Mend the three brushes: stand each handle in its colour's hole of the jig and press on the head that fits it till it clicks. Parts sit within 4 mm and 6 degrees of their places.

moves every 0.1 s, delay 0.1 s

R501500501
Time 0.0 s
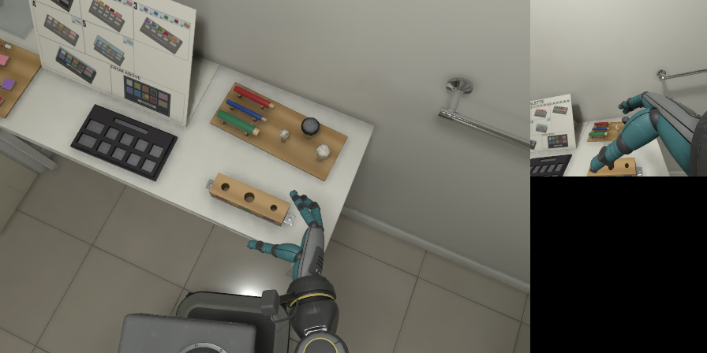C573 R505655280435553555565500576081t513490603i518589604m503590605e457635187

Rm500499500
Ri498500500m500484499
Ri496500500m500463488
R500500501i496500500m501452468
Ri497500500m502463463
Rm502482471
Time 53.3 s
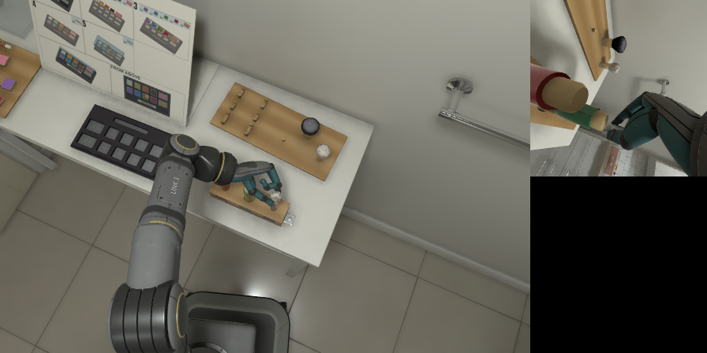C573 R505706302551559437580495560002t511528604i513547605m505538553e465640245

Rt504529486
Rt502521491i504478489
Rt500506498i501493498
Rt500499500i500501500
Rt500499500i499501500
Rt501499500i500502500
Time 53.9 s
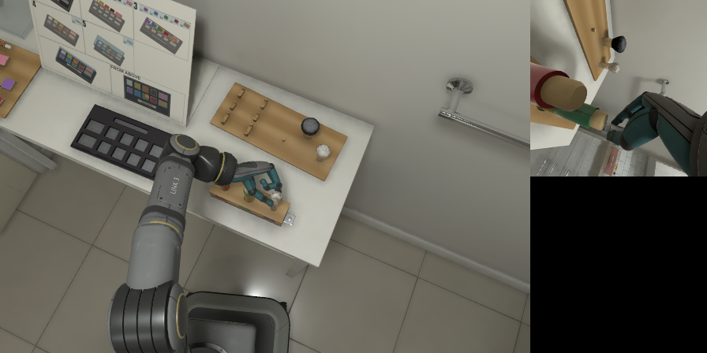C573 R505706302551559437580495560004t511526604i513548606m505538553e465639245

Rt501498500i500502500
Rt501494500i500507499m500500502
Rt501493500i499509499m500498503
Rt501496501i499507500m500499506
Rt501500500i500503500m500499503
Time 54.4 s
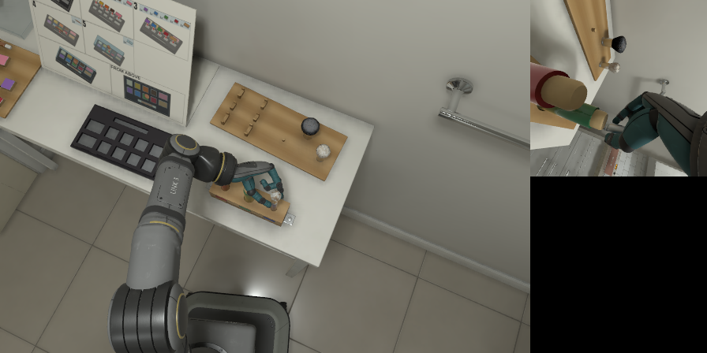C573 R505706302551559437580496560012t512521604i513555605m505538554e465639245

Rm500500503
Ri500499500m500500502
hold
Rm500500502
Rt500500501m500500502
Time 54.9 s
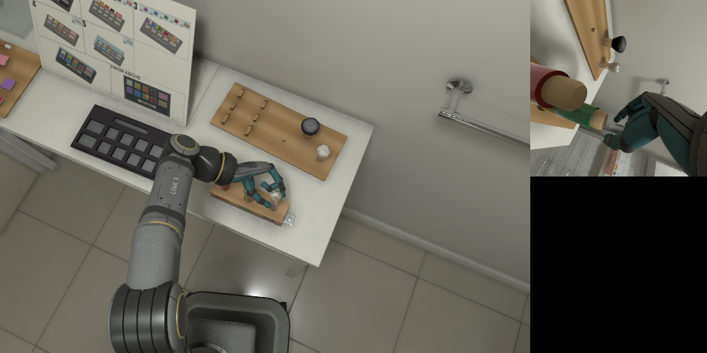C573 R505706302551559437580496560014t512521604i513558605m505536559e465639245

hold
Rm500500502
R498498504m500500502
R493494510
R487491517
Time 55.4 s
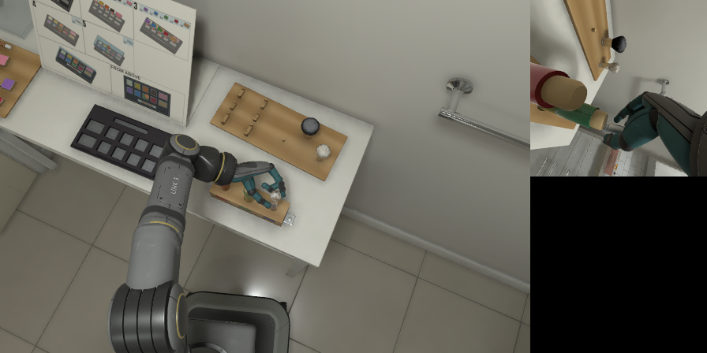C573 R505706302551559437580496560014t512521605i513558605m505536561e465639245

R484488521
R484485524500499501500t500495500i500505500
R485479526500497503500t500493500i500507500
R489477528500494506500
R496477530501490510500i500504500
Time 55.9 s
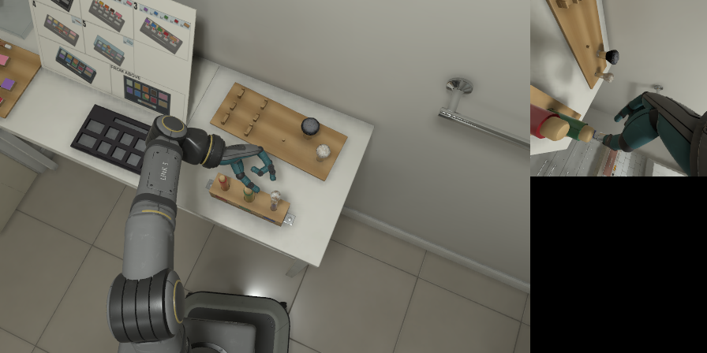C573 R499701310551559438579496561019t512518605i513561605m505536562e463642250

R505484532501486512500
R512493536501484514500
R516504541500481513500
R519515548500480511500
R519525552500479506500
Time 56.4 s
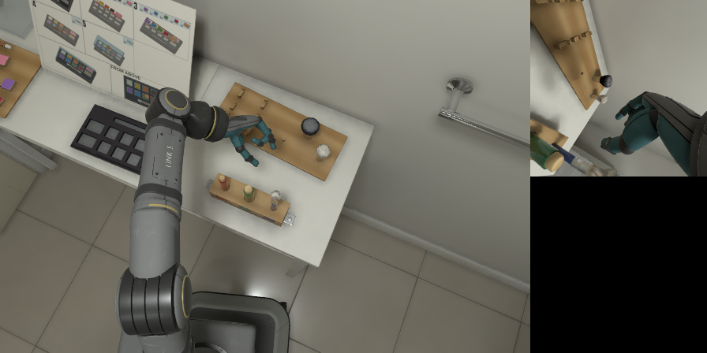C573 R500695324551568447566508574024t512514605i513565605m505536562e465644252

R518533553500479501500
R515538550500480496500
R512540544501480491500
R509538535502481487500
R508534525502481484500
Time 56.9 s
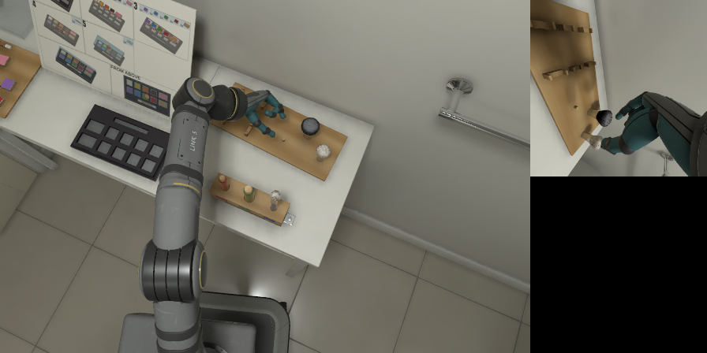C573 R506708346563568462543510590024t512514605i513565605m505536562e468654262

R507531515501483483500
R510527505501484483500
R512524498500487486500
R514520493500490489500
R513515493500493493500
